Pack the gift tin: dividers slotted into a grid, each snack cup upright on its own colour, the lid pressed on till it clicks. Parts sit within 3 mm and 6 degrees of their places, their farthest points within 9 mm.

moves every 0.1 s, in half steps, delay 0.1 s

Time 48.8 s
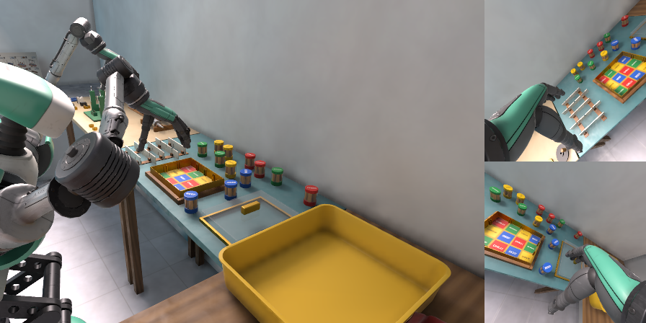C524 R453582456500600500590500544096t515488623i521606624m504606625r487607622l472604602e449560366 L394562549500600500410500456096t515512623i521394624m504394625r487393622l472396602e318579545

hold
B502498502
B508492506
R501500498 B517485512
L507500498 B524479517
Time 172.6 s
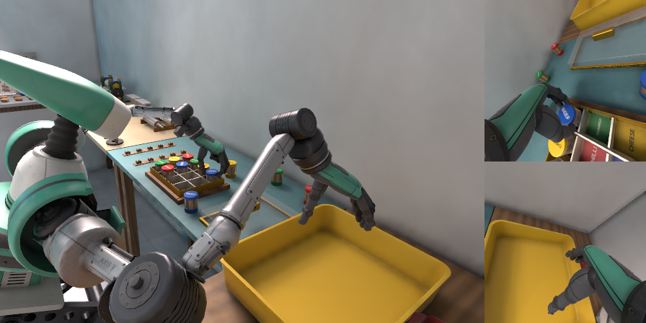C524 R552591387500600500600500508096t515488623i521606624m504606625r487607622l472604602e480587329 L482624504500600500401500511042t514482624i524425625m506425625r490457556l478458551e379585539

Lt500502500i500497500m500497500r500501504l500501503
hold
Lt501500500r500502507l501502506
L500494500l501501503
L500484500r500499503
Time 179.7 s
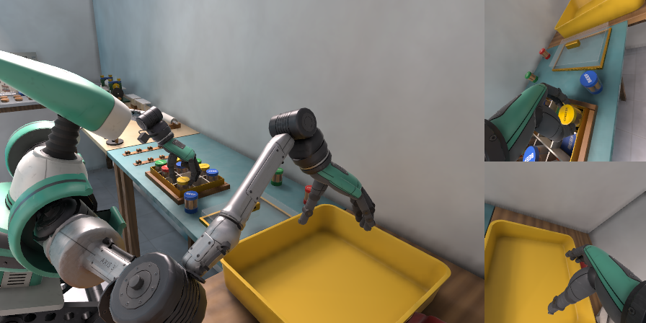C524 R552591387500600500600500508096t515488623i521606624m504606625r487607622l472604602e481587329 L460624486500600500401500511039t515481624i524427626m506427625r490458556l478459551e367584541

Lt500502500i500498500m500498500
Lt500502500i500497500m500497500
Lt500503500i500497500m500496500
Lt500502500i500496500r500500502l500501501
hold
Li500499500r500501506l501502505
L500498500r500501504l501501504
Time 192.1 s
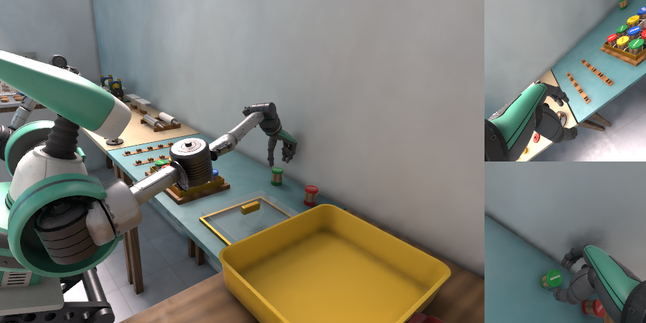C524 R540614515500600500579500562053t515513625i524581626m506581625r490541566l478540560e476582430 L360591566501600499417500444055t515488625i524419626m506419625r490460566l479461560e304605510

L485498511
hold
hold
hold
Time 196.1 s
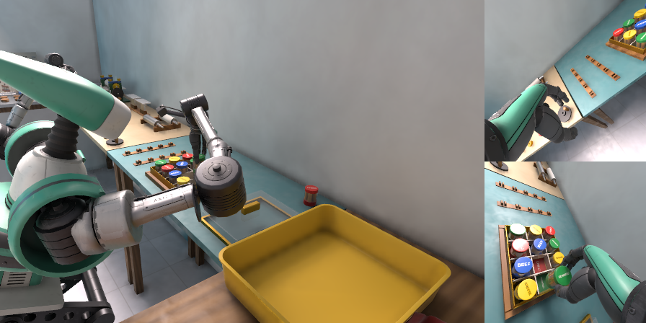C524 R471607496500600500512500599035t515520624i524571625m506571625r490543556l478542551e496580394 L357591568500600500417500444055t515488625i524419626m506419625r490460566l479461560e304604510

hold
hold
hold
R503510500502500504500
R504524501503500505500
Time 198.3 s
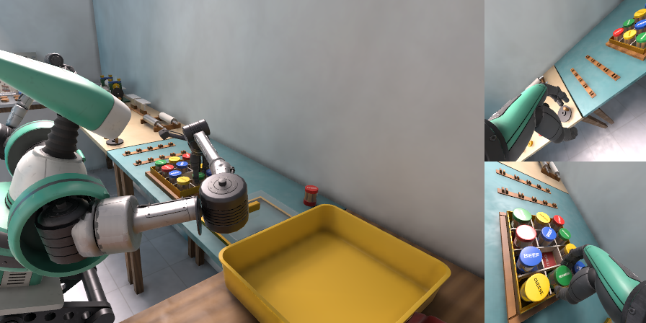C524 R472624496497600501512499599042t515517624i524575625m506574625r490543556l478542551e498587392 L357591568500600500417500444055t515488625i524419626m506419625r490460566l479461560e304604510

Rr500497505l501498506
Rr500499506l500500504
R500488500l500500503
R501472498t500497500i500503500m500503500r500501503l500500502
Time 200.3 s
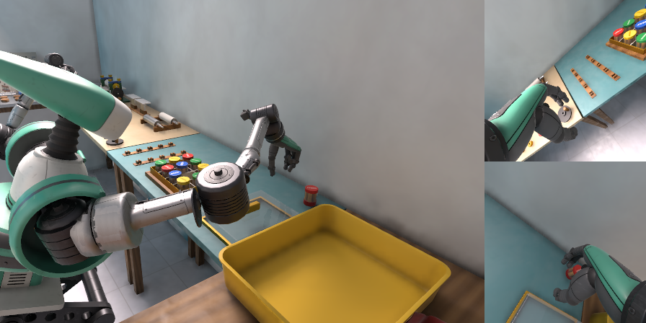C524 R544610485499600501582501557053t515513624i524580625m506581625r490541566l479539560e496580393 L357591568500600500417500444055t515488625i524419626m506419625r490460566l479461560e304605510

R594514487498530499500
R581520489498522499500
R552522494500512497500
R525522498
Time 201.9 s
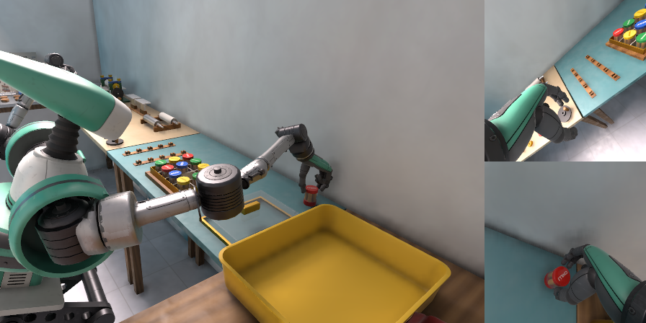C524 R564624482500600500592500539045t515517624i524576625m506577625r490541566l479539560e495586401 L357591568500600500417500444055t515488625i524419626m506419625r490460566l479461560e304605510

Rt500504500i500495500m500496500
Rt500504500i500495500m500496500
R499500502t500504500i500495500m500496500
Rt500499500i499500500m500496500
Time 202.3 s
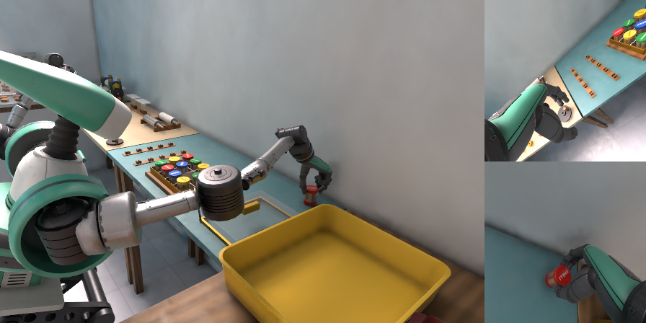C524 R564624482500600500592500539038t515519624i524572625m506573625r490541566l479539560e495586401 L357591568500600500417500444055t515488625i524419626m506419625r490460566l479461560e304605510

Rm500496500
R498498499t501503500i499498500m500500499
R500488500t501510498i500495499m500499499r500500498l500500498
R501472498t500509499r500500497l501500497
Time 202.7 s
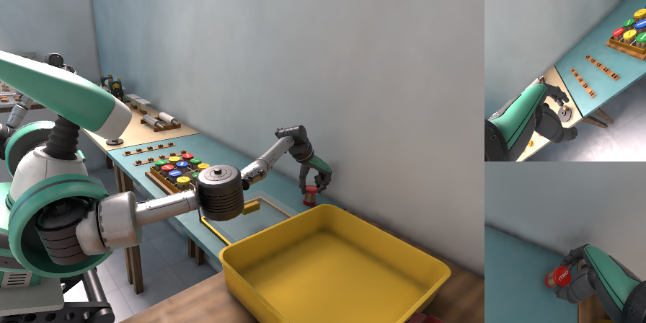C524 R564624482500600500592500539037t515519624i524572626m506571625r490541565l478539560e495586401 L357591568500600500417500444055t515488625i524419626m506419625r490460566l479461560e304605510

R497446500
R489424501i499495499m500497500r500500497l501501497
R462422508500494500500t501507499r500500497
R436432515500486500500t501508499l500500498
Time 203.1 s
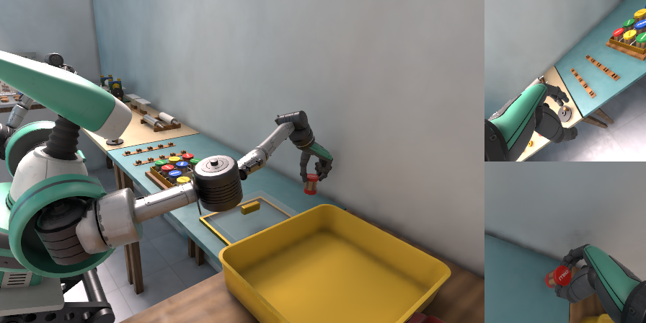C524 R561610483500600500591500541036t514520624i524572625m506571625r490540562l479540556e493580402 L357591568500600500417500444055t515488625i524419626m506419625r490460566l479461560e304605510

R414456520500476500500r500500497l500500498
R400480524500470500500t501509499i500494499m500497499l500500498
R394494524499466502500t501510498r500501497l500501498
R392498527499464502500m500496499l500501498
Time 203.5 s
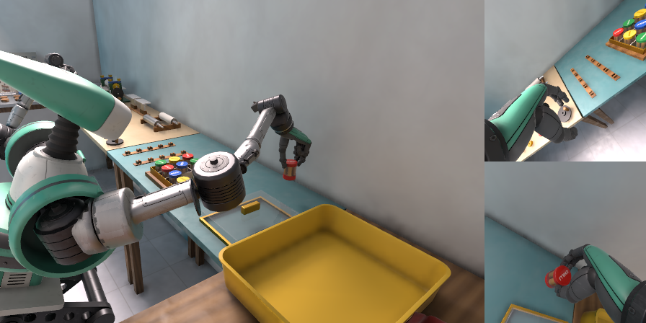C524 R540604488501600500581500559036t515520624i524571625m506571625r490541559l479540553e495577395 L357591568500600500417500444055t515488625i524419626m506419625r490460566l479461560e304605510

R392500527500464503500i499494499
R393500526500466503500r499501498l500501499
R392500524502466501500
R390502526500464500500
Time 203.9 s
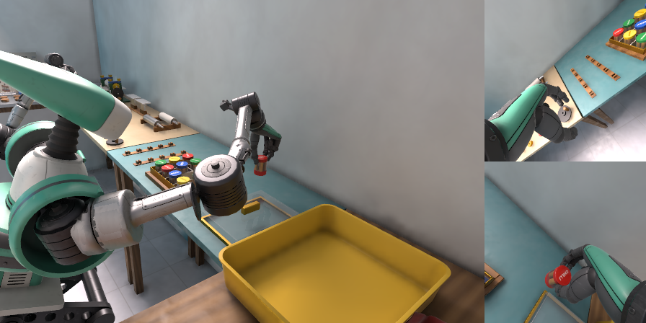C524 R517604494501600500563499578036t515520624i524572625m506571625r490542556l478541552e496578392 L357591568500600500417500444055t515488625i524419626m506419625r490460566l479461560e304605510

R393500526499464502500
R393498526499466502500
R393500526500466503500
R393500526502464501500
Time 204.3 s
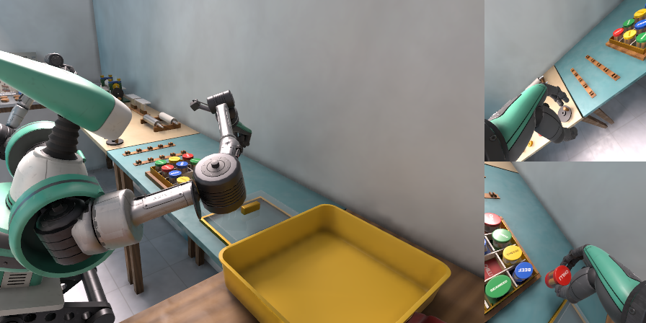C524 R496604499500600500544500590036t515520624i524572625m506571625r490542556l478541552e495578395 L357591568500600500417500444055t515488625i524419626m506419625r490460566l479461560e304605510

R393500526500466500500e489492529
R394500524500466500500
R404504522500472503500
R418510521500480503500
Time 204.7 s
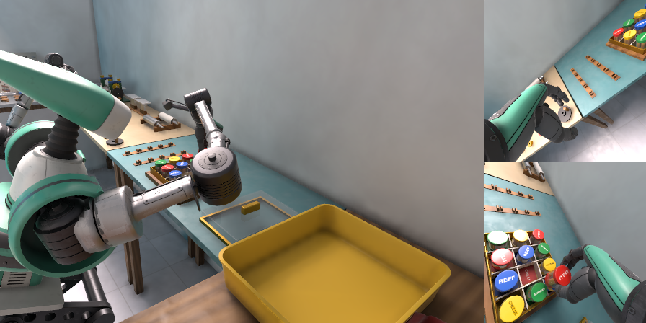C524 R473604505501600500519500598036t515520624i524572625m506571625r490542556l478541552e493577401 L357591568500600500417500444055t515488625i524419626m506419625r490460566l479461560e304604510

R444514514500488500500
R469516506500496500500
R489510501
Rt502510499r500501499l500501499
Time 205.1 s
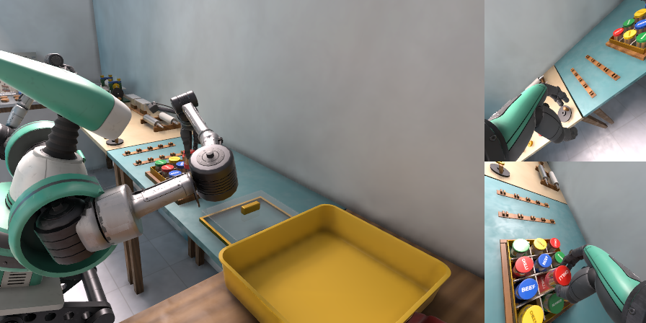C524 R463607507500600500512500599036t515520624i524572625m506571625r490542556l478541552e491578406 L357591568500600500417500444055t515488625i524419626m506419625r490460566l479461560e304605510

hold
hold
R500500500
hold
hold
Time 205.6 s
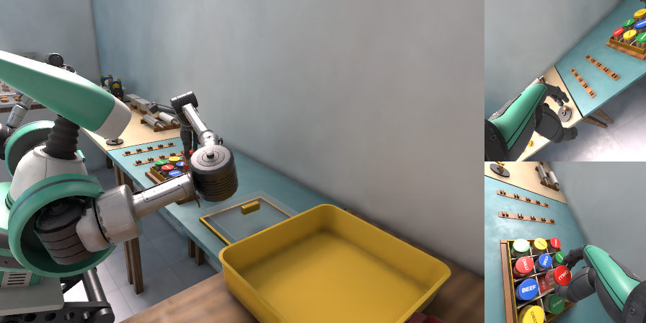C524 R463608507500600500512500599036t515520625i524572625m506571625r490543555l478542551e491578406 L357591568500600500417500444055t515488625i524419626m506419625r490460566l479461560e304605510

hold
R500508500
R501522498
R501542498
R501556498
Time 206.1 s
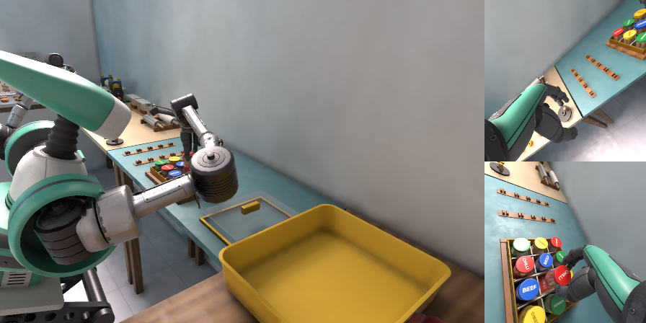C524 R463610507500600500512500599036t515520625i524572625m506571625r490543555l478542551e492579406 L357591568500600500417500444055t515488625i524419626m506419625r490460566l479461560e304605510

R500554500
R500542500
R498530499
R500518497
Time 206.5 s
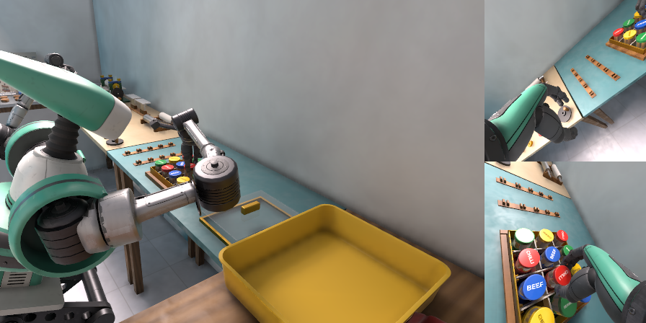C524 R463621507500600500512500599036t515520625i524572625m506571625r490543555l478542551e493584405 L357591568500600500417500444055t515488625i524419626m506419625r490460566l479461560e304605510

R501510498
hold
hold
Rt500507499i499495499m500497499 L511500493500502500500t500497500i500503500m500503500
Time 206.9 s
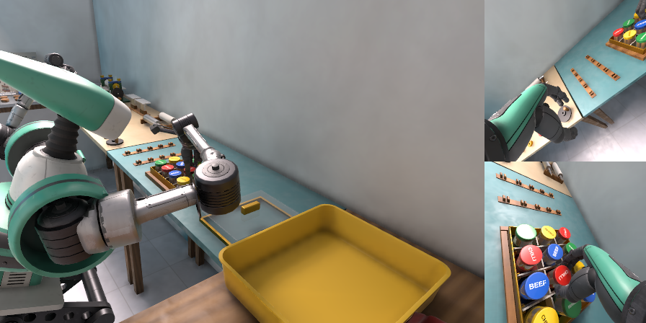C524 R463623507500600500512500599036t516520625i524572625m506571625r490543555l478542551e493585405 L357591568500600500417500444055t515488625i524419626m506419625r490460566l479461560e304605510

Rt500503500i500498500m500499500 L523502485500506500500t500492500i500508500m500508500
Rt500499500i500501500m500501500 L541504469500512500500t500488500i500512500m500511500
Rt500499500i500502500m500502500 L560506456500516500500t500497500i499502500m500501500
Rt500498500i500502500m500502500 L573508446500520500500t500492498i499504499m500504499r500500498l500500498e505502507
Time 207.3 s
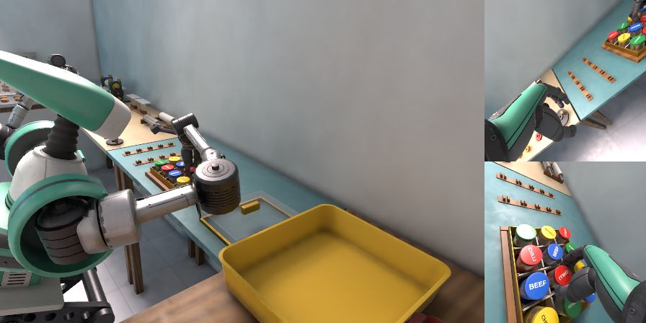C524 R463624507500600500512500599038t515519625i524573626m506571625r490543555l478542551e493585405 L363592563500600500414500449037t515480625i524428626m506427625r490460566l479461560e304605510

R500498500t500498500i500503500m500503500 L582508441500524500500t500497500i500503500m500503500r500500501l500500501e510502516
R500486500t500496500i500504500m500504500 L586508436500524500500t500497500i500504500m500502500r500500501l500500501e513498519
R498468499t500498500i500502500m500502500 L585508435501524498500t500495499i500505499m500503499r500500499l500500499e513492519
R502450491t500495500i500506500m500507500r500499504l501498503 L585510435498524499500t500499500i500501500m500501500r499500500l501500500
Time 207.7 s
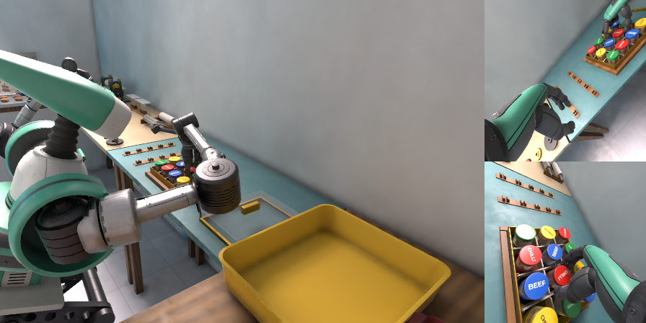C524 R463622507500600500512500599045t515516625i524576626m506575625r490543555l478542551e493584405 L381594550499600501406499465031t515476624i524430626m506429625r490460566l479461560e307604514

R511430480500502500500l500499503 L588508438498524499500l501500500
R527432452500510500500r500498507l500499504 L588510438498524499500t500502501r500500501l500500501
R538446425500518500500r500499504l501497504 L586510436500524497500
R547466409500526500500l501498504 L585508435501524498500
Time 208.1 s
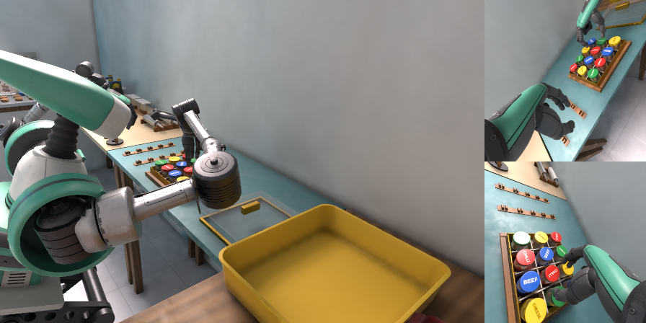C524 R467609500500600500517500599054t515512625i524581626m506581625r490541561l478541554e495578396 L400597536499600500402499482030t515475624i524431626m506430625r490460566l479461560e312599521

R550480401500530500500r500500502l501499504 L586508436500524500500
R552488400499532502500r500500502e511494402 L586510436498524499500
R552490400497532500500r500500502 L585510438500524497500
R552490400497532500500r500500502 L585510438501524498500
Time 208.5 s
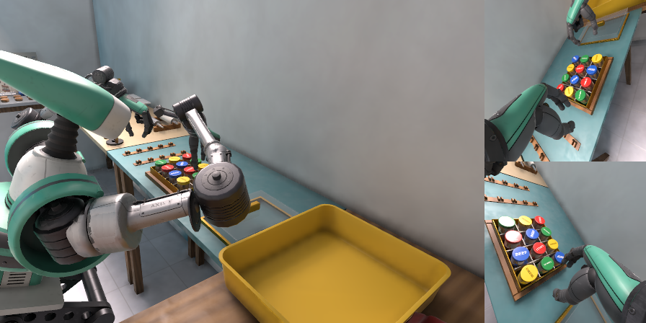C524 R478604479500600501539499592054t515512625i524582626m506581625r490540564l479539559e497578376 L418599522499600500400499501030t515476625i524431626m506430625r490460566l479461560e325594530

R552488400498532499500 L586508436500524500500
R552490400498532499500 L586508436498524499500e584472533
R554492400499532502500r500500501 L585510438500524497500e588472526
R552490400499532502500 L585510438501524498500e592472524
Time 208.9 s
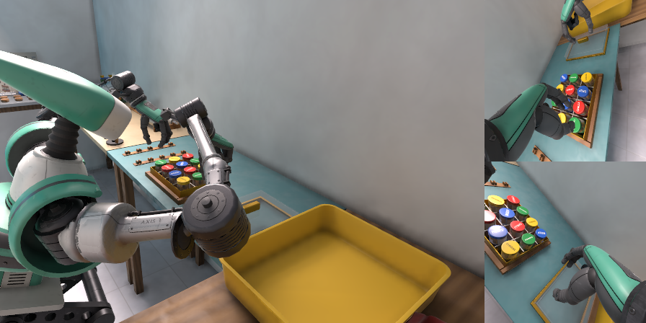C524 R487602460500600501557499582054t515512625i524582626m506581625r490540565l479539559e496579361 L435601509499600500401499517030t515476625i524431626m506430625r490460566l479461560e339589537

R552490400497532500500 L586510436500524500500e600476518
R553490401498532499500 L588508438500524497500e599478509
R552490400498532499500 L587510439500524497500e598480501
R552488400497532500500 L585508438500524497500
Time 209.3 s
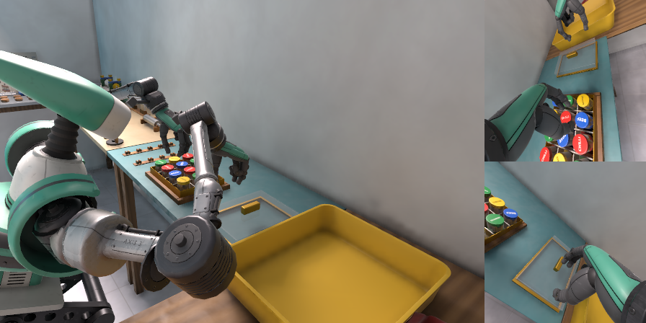C524 R500600435500600501577500564054t515512625i524582626m506581625r490540566l479539559e487584338 L456604494499600500407499537030t515476625i524431626m506430625r490460566l479461560e366582540

R552488400497532500500 L585508438500522497500
R552490400500532500500 L587510439501524498500
R550490401500532500500 L587510439501524498500
R552490403497530500500 L587508439500524500500e597492461
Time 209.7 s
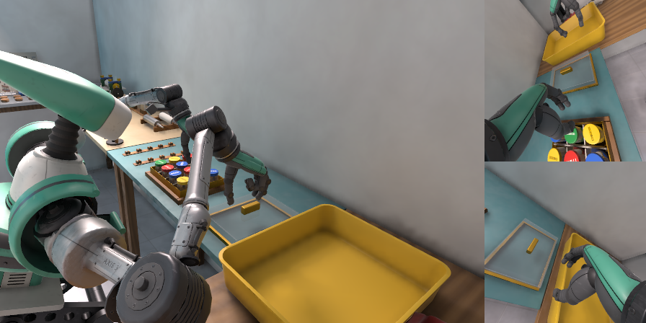C524 R511598413500600501590500543054t515512625i524582626m506581625r490540566l479539559e478590326 L474606479499600500415499553030t515476625i524431626m506430625r490460566l479461560e389581535

R552490403498530499500 L587508439498524499500
R552488400498532499500 L587508439500524497500
R552490400498532499500 L587510439501524498500
R552490403500532500500 L587510439501524498500
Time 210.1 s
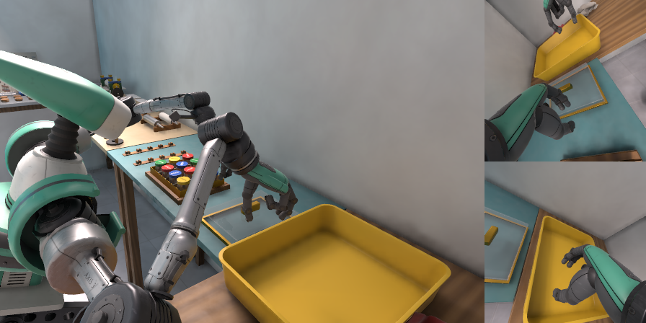C524 R522596392500600500598500521054t515512625i524582626m506581625r490540566l479539559e471593319 L493608465499600500427499568030t515476625i524431626m506430625r490460566l479461560e410581523

R550490401500532500500 L584514440500522497500e579506423
R550488401498532499500 L575522447500518497500e564508426
R550488401498532499500e491508492 L563526459500512497500e552512434
R549488403498532499500 L540526476
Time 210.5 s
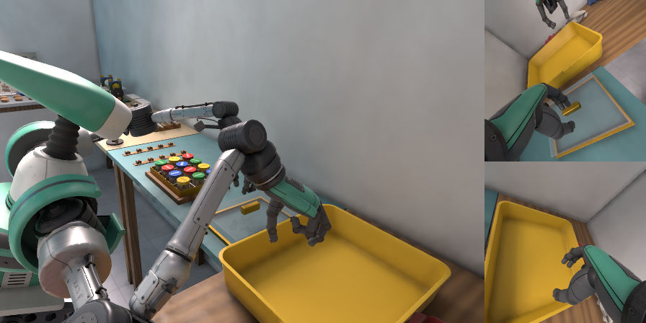C524 R533594370500600501600500497054t515512625i524582626m506581625r490540566l479539559e467595316 L510612452499600500438499578030t515476625i524431626m506430625r490460566l479461560e425583507

R551490404498530499500 L519524493
R547488412498526499500 L506512499
R540490424498522499500
R527494445
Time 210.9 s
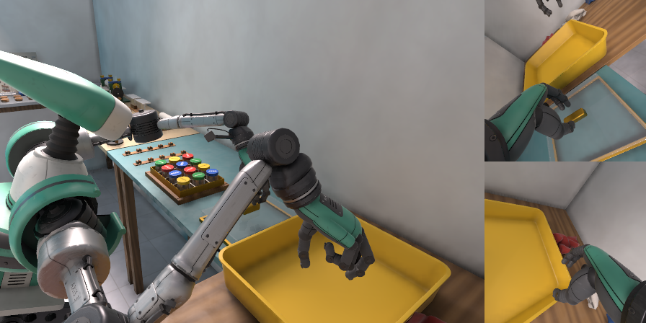C524 R544592350500600501597501476054t515512625i524582626m506581625r490540566l479539559e466595316 L514617450500600500439500579030t515476625i524431626m506430625r490460566l479461560e427585505

R517498467498504499500
R509498486
hold
hold
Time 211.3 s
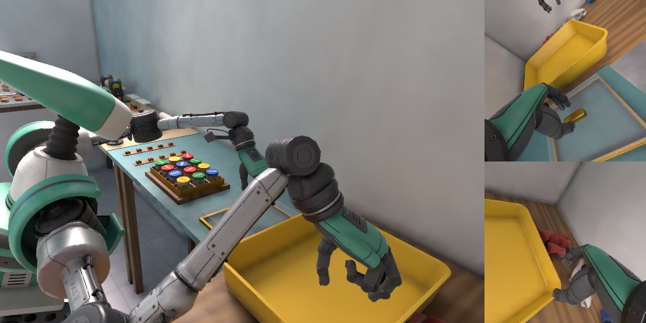C524 R547591343500600500596500472054t515512625i524582626m506581625r490540566l479539559e466595316 L514617450500600500438500579030t515476625i524431626m506430625r490460566l479461560e426585505

hold
L500506500
L499516502500502500500
L499526502
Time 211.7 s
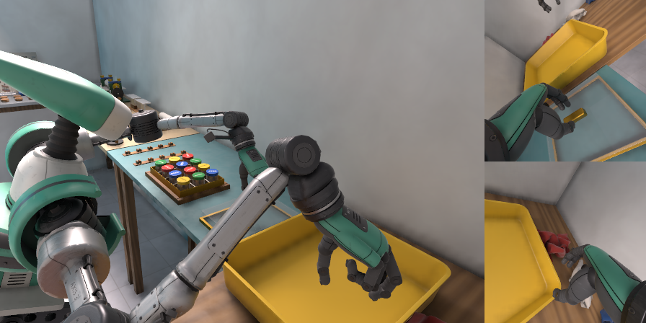C524 R547591343500600500596500472054t515512625i524582626m506581625r490540566l479539559e466595316 L514617450500600500438500579030t515476625i524431626m506430625r490460566l479461560e426585505

L500532500t500496500i500504500m500502500
L500528500t500494500i500506500m500508500
R498500499 L500518500t500494500i500506500m500509500
Lt500495500i500506500m500505500
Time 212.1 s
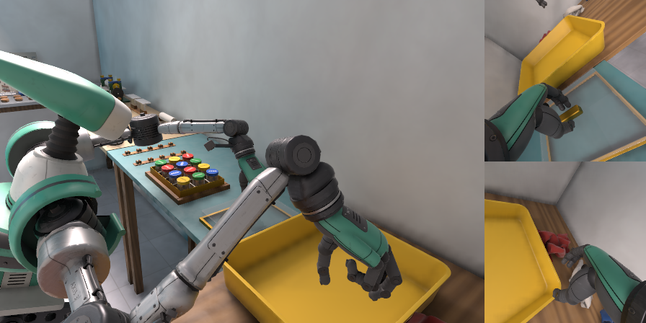C524 R547591343500600500596500473054t515512625i524582626m506581625r490540566l479539559e466595316 L514624450500600500439500579021t515472625i524435626m506435625r490460566l479461560e426589506

Lt500498500i500502500m501500500
Lt501491497i499504498m500502498r500500499l500500499
Lt502483494i499508497m500507497r500500497l501500497
Lt502480492i498510496m499509496
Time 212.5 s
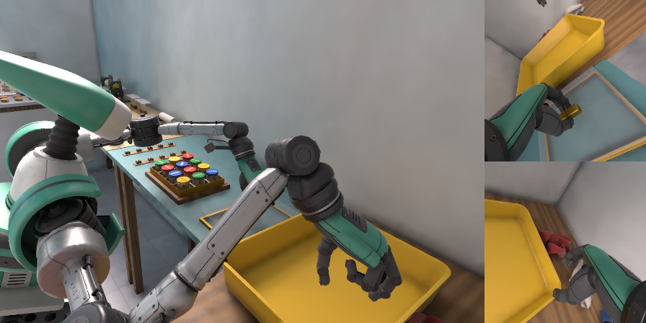C524 R547591343500600500596500473054t515512625i524582626m506581625r490540566l479539559e466595315 L514624450500600500439500579015t515468624i523438625m506438624r490460566l478461559e426589506

Lt502480492i498511496m499509496r500500497l501499497
Lt502479492i498512496m499510496r500500497l501500497
Lt502478492i498513496
L497492500t503477491m500511495r500500497l500500498
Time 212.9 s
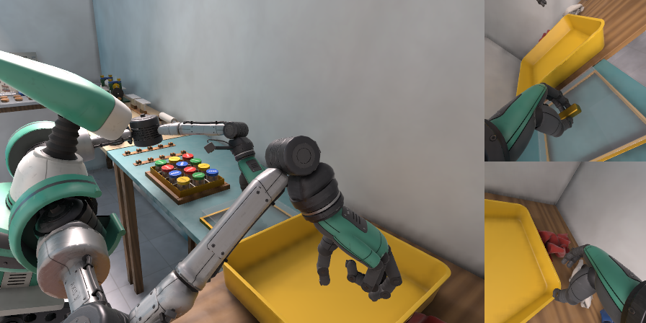C524 R547591343500600500596500472054t515512625i524582626m506581625r490540566l479539559e466595315 L514624450500600500439500579013t515467624i523439625m506439624r490460561l479461555e426589506

L497482500m500510496r500500497l500500498
L500460500t502479492i499511496m500509496l500500498
L500436500t502481493m499508497r500499498l500499498e500464487
L493426505t502482494i499510496
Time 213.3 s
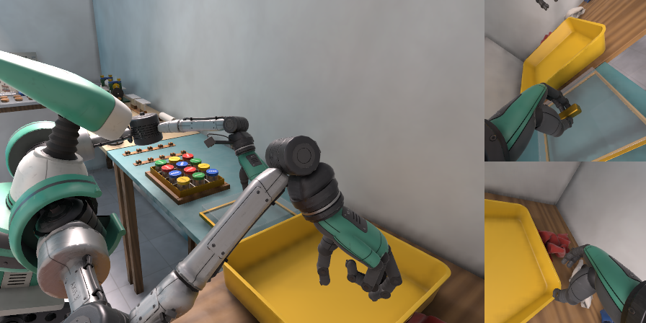C524 R547591343500600500596500473054t515512625i524582626m506581625r490540566l479539559e466595315 L514617450500600500439500579013t515467624i523439625m506439624r490460558l479460553e426585505

L483428514t502483494i499509497m500507497r500499498
L473446530500492500500t501484495m500507497r499499499l500499499
L465466539500478500500r499499499
L459482544500468500500t501485495r499499499l500499499
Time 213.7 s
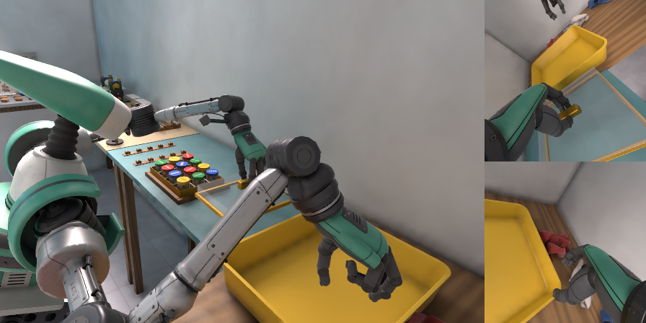C524 R547592343500600500596500473054t515512625i524582626m506581625r490540566l479539559e466595315 L509605456500600500433500575013t515467624i524439625m506439625r490459557l478459551e422580510

L457490542500464500500t502485495i499508497r500498499e446480556
L459494544500464500500e448476548
L459496544500464500500
L459496544500464500500
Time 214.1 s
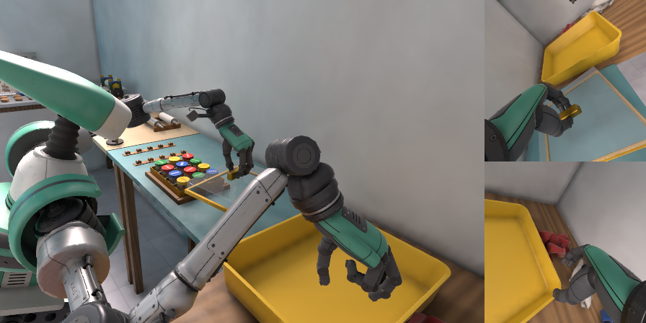C524 R547591343500600500596500473054t515512625i524582626m506581625r490540566l479539559e466595315 L500604465500600500416500554013t515467624i524440625m506439624r490457556l478458551e410576522

L460498542500464500500
L460498542500464500500
L459498544499464502500
L459498544499462502500e449480520
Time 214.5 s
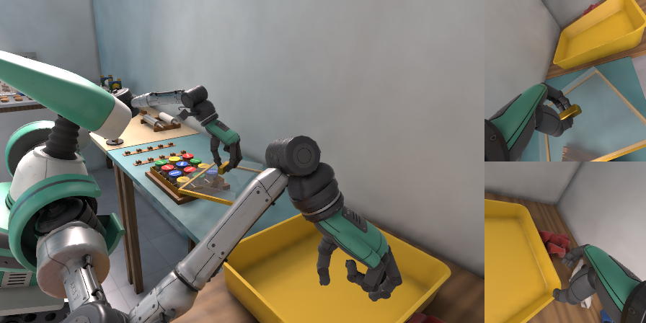C524 R547591343500600500596500473054t515512625i524582626m506581625r490540566l479539559e466595315 L491604475500600500404500529013t515467624i524439625m506439624r490457556l478458551e398574529

Re504502501 L460498542500464500500
L460496542500464500500
L460500545502464501500
L461494543502464501500
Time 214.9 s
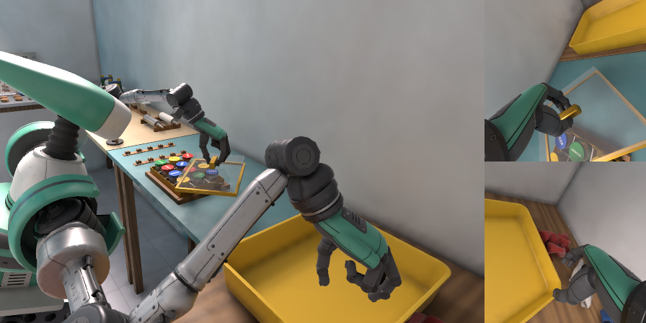C524 R547591343500600500596500473054t515512625i524582626m506581625r490540566l479539559e466596316 L483604485500600500400500501013t515467624i524439625m506439624r490457556l478458551e388571533

L457496542500464500500e455488510
L457498542500464500500
L460498542500464500500
R500500500 L461500543500464500500
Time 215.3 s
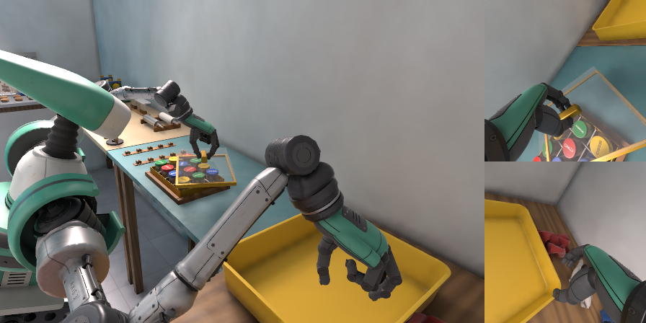C524 R547591343500600500596500473054t515512625i524582626m506581625r490540566l479539559e466595315 L474604494500600500403500474013t515467624i524439625m506439624r490457556l478458551e379570535

L461498543502464501500
L460498542500464503500
L458500541500464500500e465494502
L458502541500468500500
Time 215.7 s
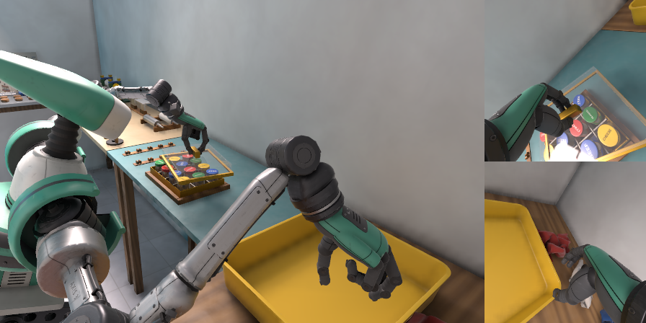C524 R547591343500600500596500473054t515512625i524582626m506581625r490540566l479539559e466595315 L466604503500600500412500452013t515467624i524439625m506439624r490457556l478458551e373571536

L460506542500474500500
L468510536502484501500
L478514523
L488512511
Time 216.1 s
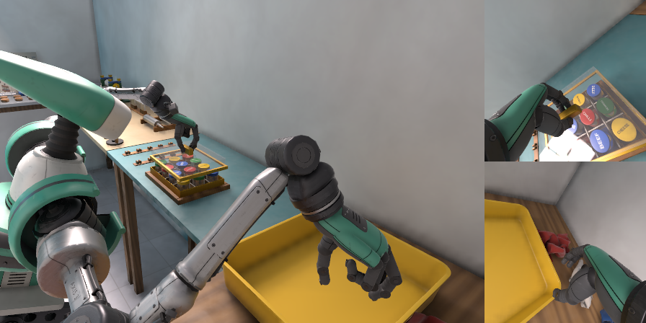C524 R547591343500600500596500473054t515512625i524582626m506581625r490540566l479539559e466595316 L459606511500600500422500438013t515467624i524439625m506439624r490457556l478458551e365572537

L496506502499500502500
hold
hold
hold
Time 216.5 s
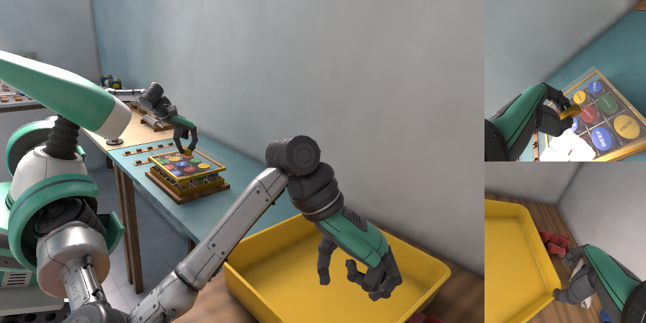C524 R547591343500600500596500473054t515512625i524582626m506581625r490540566l479539559e466595316 L458607512500600500422500438013t515467624i524439625m506439624r490457556l478458551e364573538

hold
L499502502503498500500
L499510502504496501500
L498522499
L498532499
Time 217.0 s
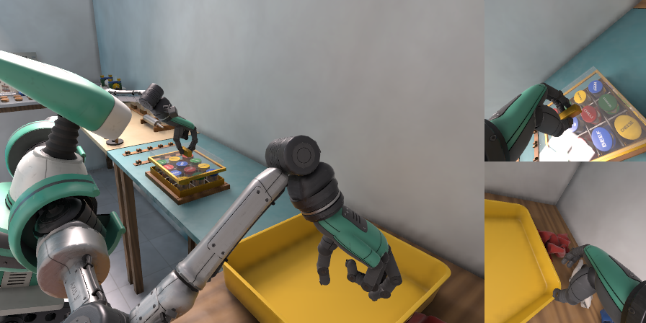C524 R547591343500600500596500473054t515512625i524582626m506581625r490540566l479539559e466595316 L458609512499600502423500437013t515467624i524439625m506439624r490457556l478458551e364574538

L498530499
L500522500
L500516500
L500512500
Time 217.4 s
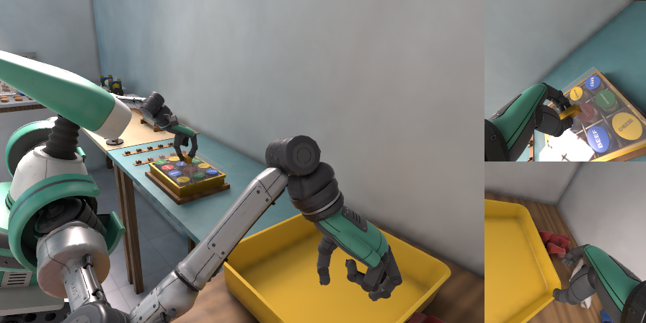C524 R547591343500600500596500473054t515512625i524582626m506581625r490540566l479539559e466595316 L458615512499600502423500437013t515467624i524439625m506439624r490457556l478458551e364576539

L498506499
L498502499t502484495i498509497m500508496
hold
hold
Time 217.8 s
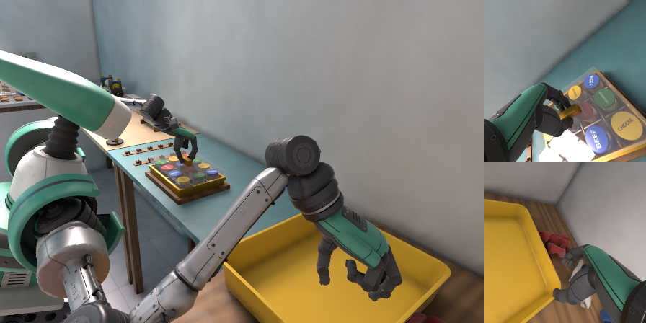C524 R547591343500600500596500473054t515512625i524582626m506581625r490540566l479539559e466595316 L458617512499600502423500437013t515467624i523439625m507439624r490457556l478458551e364576539

Lt503483494
Li498510497
Lm499509496
Lt503482494
hold
L500508500
L500514500
L499520502
L499528502e497502500
